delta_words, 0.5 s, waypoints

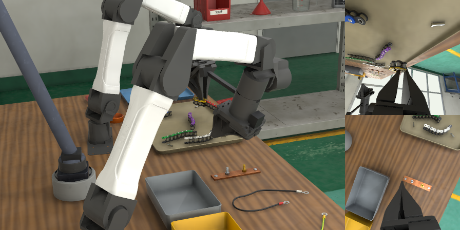R 79 504 1237, -28 92 26, 65 -1 76, 0. L 72 559 1654, 35 77 -53, 84 -1 54, 11. Camera 1422, -1 35 94, 100 3 0

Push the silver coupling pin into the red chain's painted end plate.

L down 8 away 5 tipnear 1 cw 2 close 4
